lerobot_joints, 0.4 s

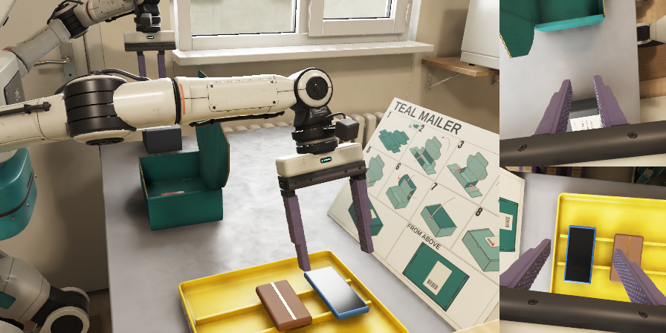R joints 108 32 -121 37 -84 85 -87, 635 -492 104, 9 -33 -94, -100 1 -10, 98. L joints 122 42 -97 93 -62 100 -38, 450 197 212, -1 -9 -100, -100 1 0, 35. Torso joints 221. Base. Camera 317 -999 500, 30 87 -39, 95 -32 0
{"right_j1.pos": 107.7, "right_j2.pos": 32.1, "right_j3.pos": -120.6, "right_j4.pos": 36.9, "right_j5.pos": -84.2, "right_j6.pos": 85.1, "right_j7.pos": -86.6, "right_grip.pos": 77, "left_j1.pos": 121.8, "left_j2.pos": 42.4, "left_j3.pos": -96.9, "left_j4.pos": 92.5, "left_j5.pos": -62.3, "left_j6.pos": 99.8, "left_j7.pos": -38.5, "left_grip.pos": 27, "t1.pos": 220.9, "forward.pos": 0.0, "left.pos": 0.0, "turn_left.pos": 0.0}

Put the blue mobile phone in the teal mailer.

{"right_j1.pos": 106.2, "right_j2.pos": 32.3, "right_j3.pos": -120.6, "right_j4.pos": 38.4, "right_j5.pos": -84.7, "right_j6.pos": 82.9, "right_j7.pos": -85.4, "right_grip.pos": 74, "left_j1.pos": 121.8, "left_j2.pos": 42.4, "left_j3.pos": -96.9, "left_j4.pos": 92.4, "left_j5.pos": -62.3, "left_j6.pos": 99.8, "left_j7.pos": -38.5, "left_grip.pos": 27, "t1.pos": 220.9, "forward.pos": 0.0, "left.pos": -0.1, "turn_left.pos": 0.0}
